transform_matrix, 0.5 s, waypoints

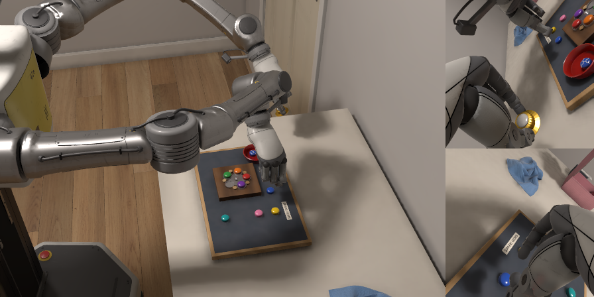R 694 -13 66, 2 -4 -100, 36 -93 4, 10, tips 17 32 122, 18 70 123, 7 47 80, -11 43 71. L 722 224 106, 38 -11 -92, -27 94 -23, 11, tips 15 -30 134, 16 -68 136, 7 -48 68, -11 -46 60. Base. Camera 607 -1011 1082, -3 74 -68, 100 2 -2
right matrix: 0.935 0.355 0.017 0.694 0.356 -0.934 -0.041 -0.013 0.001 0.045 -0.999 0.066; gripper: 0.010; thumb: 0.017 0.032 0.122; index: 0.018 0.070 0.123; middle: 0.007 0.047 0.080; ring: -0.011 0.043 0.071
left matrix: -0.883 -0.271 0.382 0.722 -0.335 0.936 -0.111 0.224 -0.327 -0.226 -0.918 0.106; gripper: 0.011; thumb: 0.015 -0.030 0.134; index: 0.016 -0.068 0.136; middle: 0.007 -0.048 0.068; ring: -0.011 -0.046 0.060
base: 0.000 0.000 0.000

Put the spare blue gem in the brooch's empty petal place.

right matrix: 0.934 0.356 0.018 0.691 0.356 -0.933 -0.042 -0.013 0.001 0.045 -0.999 0.025
left matrix: -0.884 -0.271 0.382 0.723 -0.335 0.936 -0.111 0.224 -0.327 -0.226 -0.918 0.106; gripper: 0.000; thumb: 0.019 -0.042 0.131; index: 0.018 -0.056 0.132; middle: 0.007 -0.048 0.069; ring: -0.011 -0.045 0.061
